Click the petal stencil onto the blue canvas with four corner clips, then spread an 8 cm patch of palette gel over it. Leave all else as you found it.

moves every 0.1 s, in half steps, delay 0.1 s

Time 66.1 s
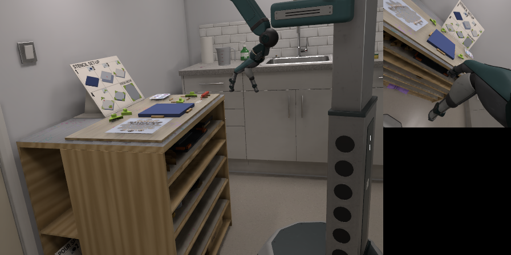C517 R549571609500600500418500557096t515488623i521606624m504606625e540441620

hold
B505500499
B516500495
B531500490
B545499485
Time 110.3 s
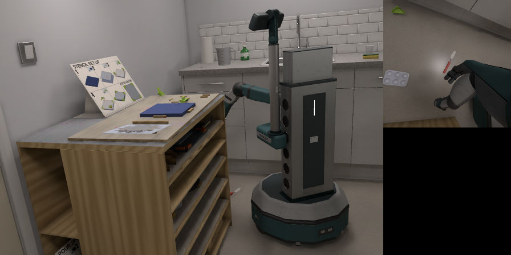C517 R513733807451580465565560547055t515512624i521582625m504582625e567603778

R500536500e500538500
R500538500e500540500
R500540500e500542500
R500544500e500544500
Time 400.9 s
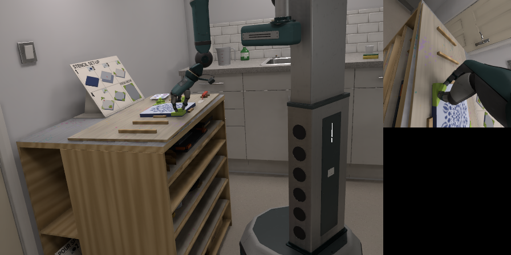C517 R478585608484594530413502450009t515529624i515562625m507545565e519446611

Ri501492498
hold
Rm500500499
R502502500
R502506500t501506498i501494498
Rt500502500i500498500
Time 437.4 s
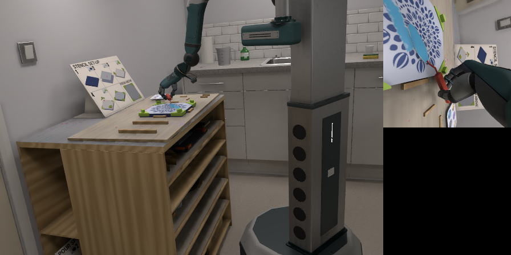C517 R462583674487584553403501474012t516532625i523561625m506559625e521453646

R497462539507502503500
R491430516511494502500
R479426526517490505500
R466442555522492508500
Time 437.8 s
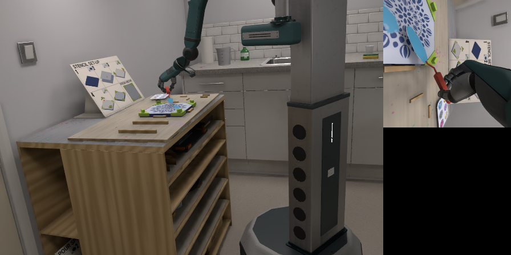C517 R460574681485581557403501474012t516532625i523561625m506559625e524448649

R457462582524494510500
R452476593526496509500
R453480596528496509500t500519494m499488494
R453480596528498509500
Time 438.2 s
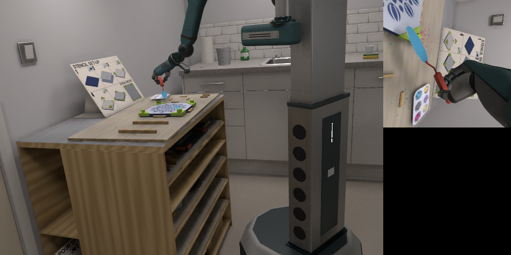C517 R451566698478568570404500470012t516532625i523561625m506559625e526448653

R454480598528498509500
R454480598530498509500
R453480596532498506500
R453482596532498506500
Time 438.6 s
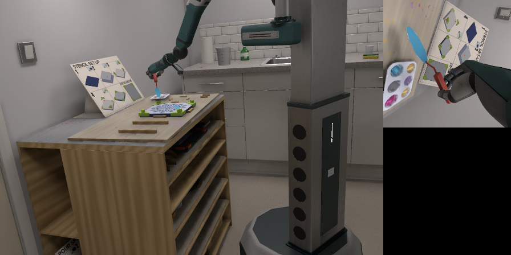C517 R441561719474551582405501469012t516532625i523561625m506559625e526458659

R453482595530498507500
R455484586527500505500
R472490554519500504500
R488496523t499519493
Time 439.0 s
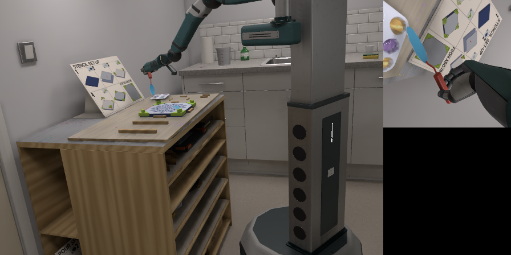C517 R432557738472532590405504469012t516532625i523561625m506559625e526472665

R496498503
R498498498502500500500
hold
hold
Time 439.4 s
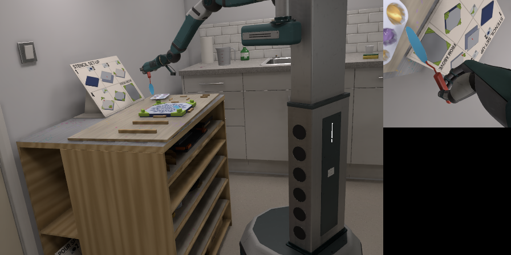C517 R431556740472530591405505469012t516532624i523561625m506559625e526476665

R504520491498500498500
R505538483497498494500
R503542485
R503530493
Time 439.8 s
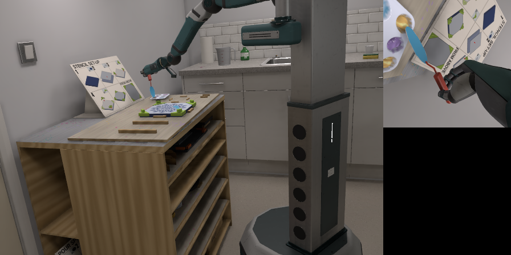C517 R431561737472532590405506468012t516532624i523561625m506559625e526477665

R506516497
R508506499
R506500497
R503498493
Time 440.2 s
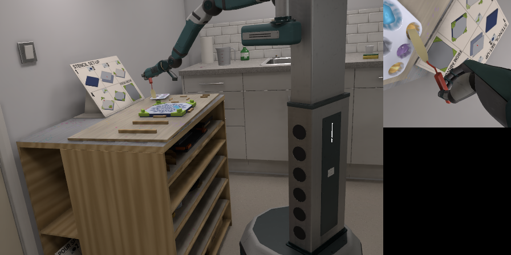C517 R432564737472532590405507468012t516532624i523561625m506559625e526480665

R499500492
R495500493
R493500495500498500500
R492500500
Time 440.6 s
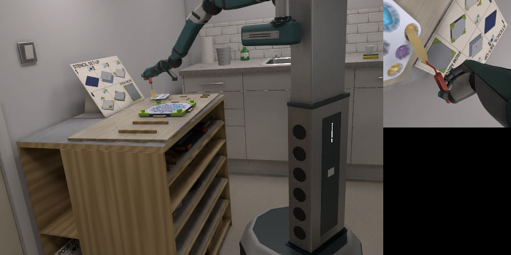C517 R432564735471532590406506467012t515532624i523561625m506559625e525479664

R493500505500500500500
R497498507
R503490506
R507474503498502500500
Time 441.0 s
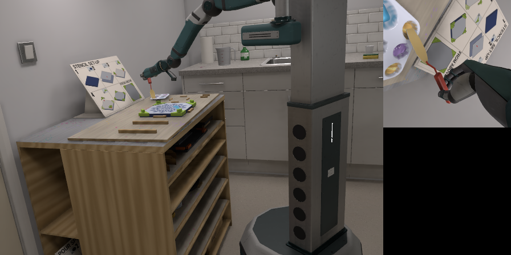C517 R431564736471532590406507468012t515532624i523561625m506559625e526481664

R511452492491502498500
R514440477485502497500
R520460445481500496500
R527492416479498496500
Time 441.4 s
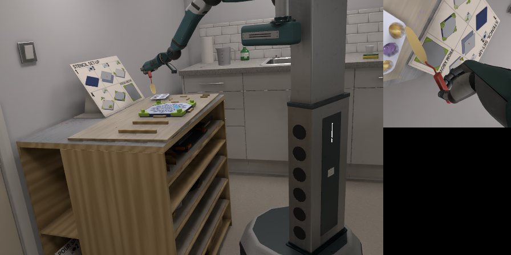C517 R433555733473539588405505468012t515532624i523561625m506559625e526469664

R532512398481496496500
R533514394481496496500
R533514394481494496500
R533514396483494495500
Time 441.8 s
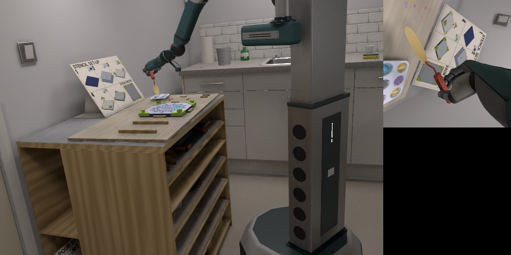C517 R439557711471551581406503465012t515532624i523561625m506559625e526455658

R531514394483494495500
R530514392480494494500
R530514392482494493500
R531514394482494493500
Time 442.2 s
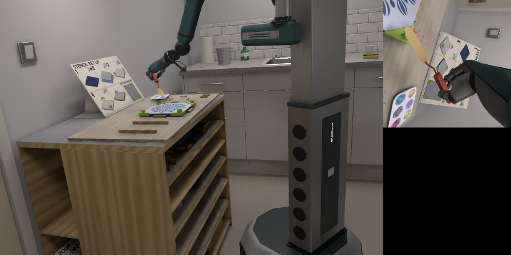C517 R446560689470562572408502461012t515532624i523561625m506559625e525447650

R531516394482494491500
R531516394484492491500t499519494i500494498
R532524398484494491500
R530532413482498491500
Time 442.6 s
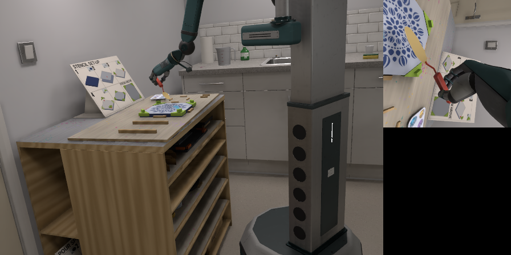C517 R452564667470572563410502456012t515532625i524561625m506559625e524442641

R525552448480506492500
R518562486482510493500
R509546502489508496500
R504520501495504497500
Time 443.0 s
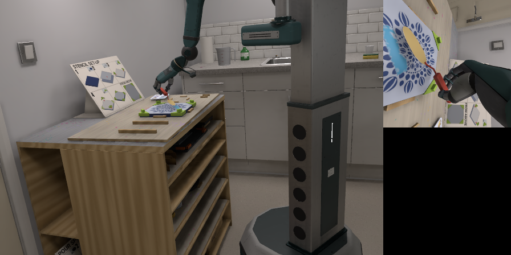C517 R457575659477580555409502459012t515532625i524560625m506559625e521445637

hold
hold
hold
hold
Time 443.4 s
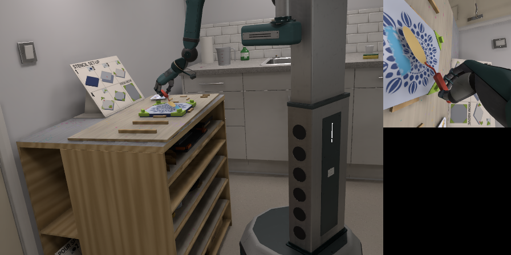C517 R458576658478581554408502460012t515532625i524560625m506559625e521447638

R502514502496504501500
R503526506494508499500
R503534507491508498500
R504530509491508498500
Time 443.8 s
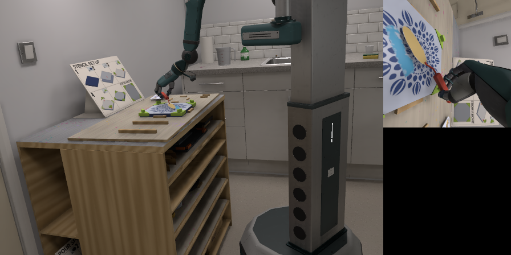C517 R458580659480583552407501463012t515532625i524560625m506559625e520449638

R506518529496510499500
R506506554498512500500
R505500566500512500500
R505500568500512500500
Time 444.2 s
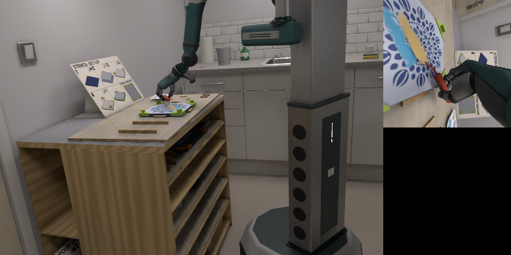C517 R459583667485585551404501471012t515532625i524560625m506559625e520453642

R505500566500512500500
R504500562500512500500
R498500541
R490500510
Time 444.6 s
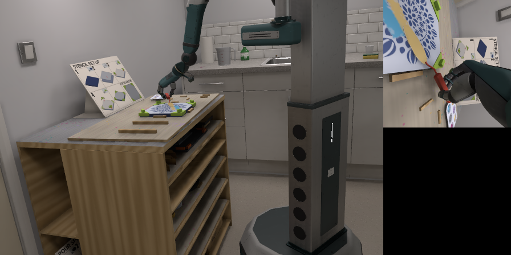C517 R460583679489585552402501479012t515532625i524560625m506559625e522454649

R489498476500494502500
R494498448502490502500
R496498436500488500500t501520493
R495500434500488500500
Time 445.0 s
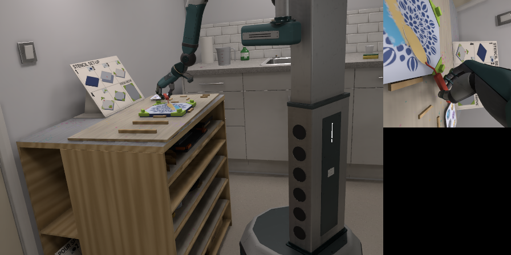C517 R458583673486585552403500474012t515532625i524560625m506559625e521454647

R495500434500488500500
R496500438500488500500
R492500457500492500500
R487500484
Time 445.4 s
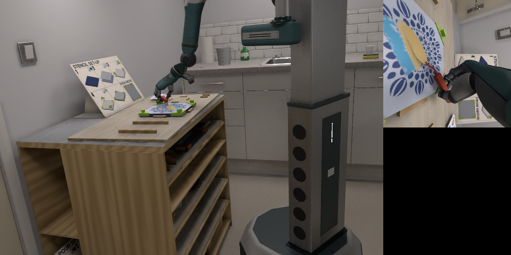C517 R457583660482585550406501466012t515532625i524560625m506559625e519453640

R490500522500504500500
R500500551500510500500
R504500564500512500500
R505500566500512500500
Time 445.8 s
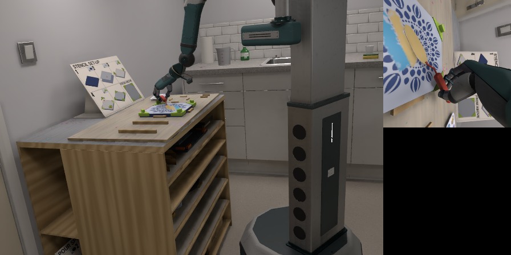C517 R456583666484585551405501469012t515532625i524560625m506559625e519454641

R503500571500512500500
R504494564502510500500
R499464537506502501500
R491434516511494502500
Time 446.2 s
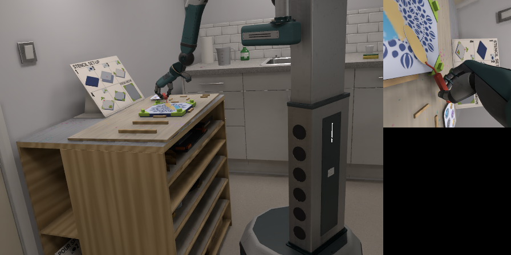C517 R456583679488584552403501477012t515532625i524560625m506559625e521455648

R483428526515492505500
R477442551520494506500
R474462578522498508500
R473474593522500508500
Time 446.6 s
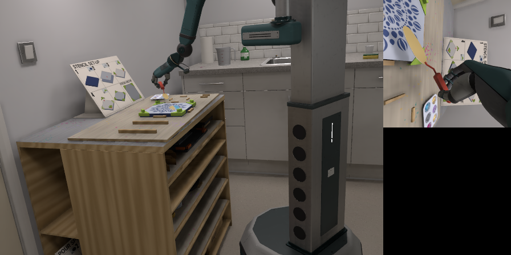C517 R452569687482577561404500472012t515532625i524560625m506559625e524447649

R474482599524500508500
R472482599524500508500
R472482601526500507500
R472484599526500507500
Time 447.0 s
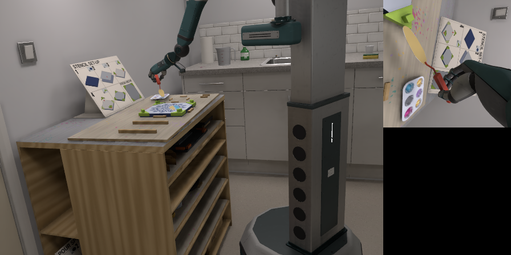C517 R446564707479565573404500472012t515532625i524560625m506559625e526452656

R474484599526500507500
R474484599525502505500
R472484599525500505500
R472484597527500503500
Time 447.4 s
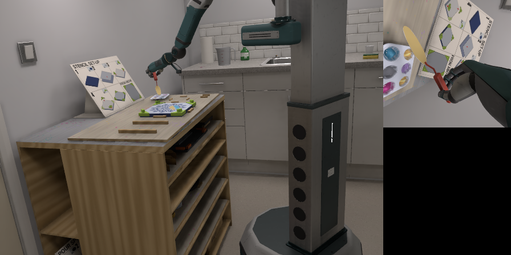C517 R440560729477550584404501473012t515532625i524560625m506559625e527461663

R471484595527502503500
R474486586525502503500
R484492556517502503500
R492496522
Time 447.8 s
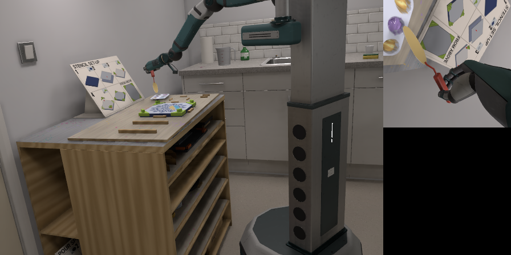C517 R435557748477533591404504474012t515532625i524560625m506559625e528476668

hold
Rt502520493
R500500500
hold
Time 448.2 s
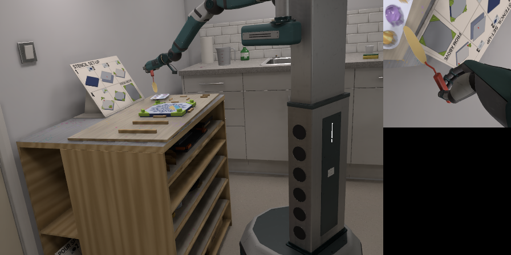C517 R434556750477532592404504474012t516532625i524560625m506559625e529479669

R500504498
R500522490502498502500
R499538484
R501542485500498502500
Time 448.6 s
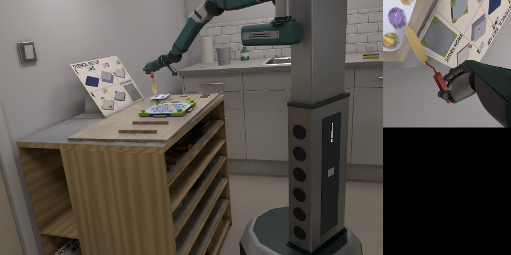C517 R434559748476531592404504474012t516532625i524561625m506559625e529480669

R500530492
R503516495
R507506497
R507500495
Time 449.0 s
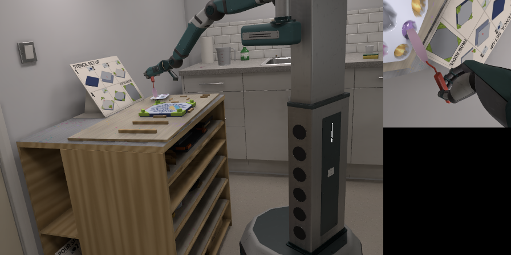C517 R435564747475531592404503473012t516532625i524561625m506559625e528486668

R503498493
R499500492
R495500493
R491500498
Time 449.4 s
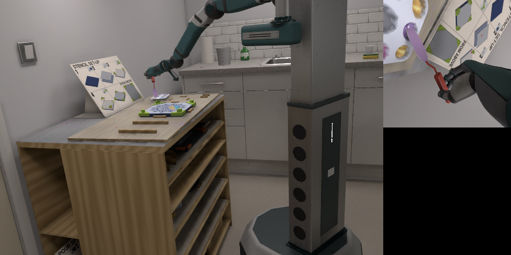C517 R435564745475531592404503473012t516532625i524561625m506559625e528484668

R490500502
R493500505500500500500
R497498507
R503490506
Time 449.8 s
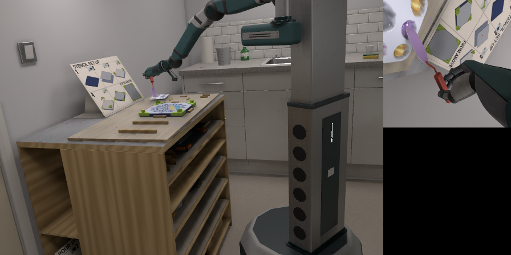C517 R433564746475531592404503472012t516532625i524561625m506559625e528486668

R506476501
R509452492491502498500
R508438480485502497500
R512458445483498497500
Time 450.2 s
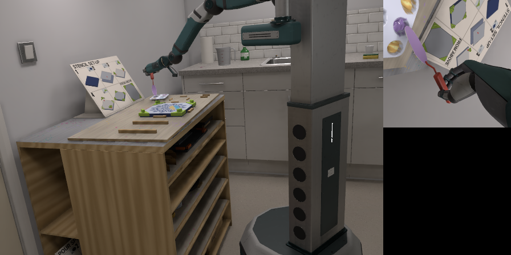C517 R434558745476535591404503473012t516532625i524561625m506559625e528479668

R518490413483496497500
R519508397483494497500
R519510395485492497500
R519510395485492495500
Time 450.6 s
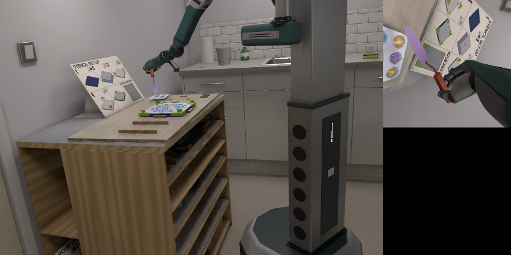C517 R438556727474545585405501470012t516532625i524561625m506559625e527462663

R519510395485492495500
R518512393485492495500t500519493m499489494
R518512393485492495500
R518512393485492495500
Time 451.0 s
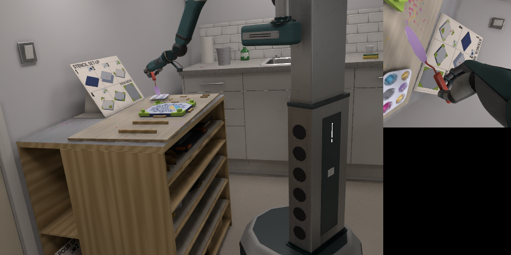C517 R441558704470555578407501464012t516532624i524561625m506559625e525452655

R518512391485492495500
R516512391487490494500
R516512391486490492500
R516510391486490492500
